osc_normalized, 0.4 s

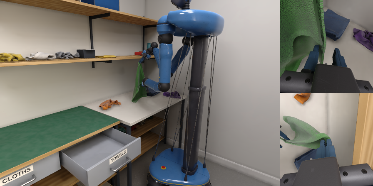R 532 -57 1250, 63 20 -75, 73 14 66, 4. L 473 -92 987, 53 -74 -41, -82 -58 0, 36. Base. Camera -592 1381 1383, 60 -76 -25, -79 -62 1

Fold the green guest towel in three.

[0.000, 0.000, 0.000, 0.000, 0.000, 0.000, 0.96, 0.004, -0.003, -0.199, -0.013, -0.015, 0.000, 0.24, 0.000, 0.000, 0.000]
